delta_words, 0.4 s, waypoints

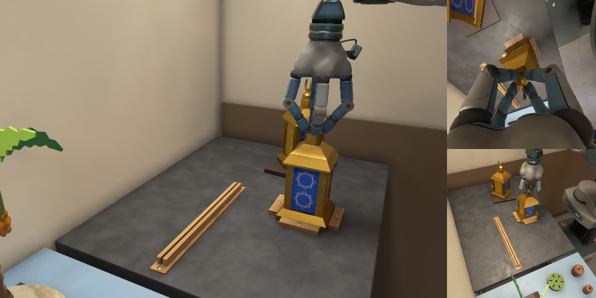R 183 208 672, -1 100 -1, -16 -1 -99, 19, tips 0 -19 156, 19 0 156, 0 19 157, -19 0 156. Base. Camera 414, 0 36 93, 100 -1 0

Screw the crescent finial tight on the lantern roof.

R up 1 cw 49 close 15t500510495i484500493m500483491r515500493 B500500500
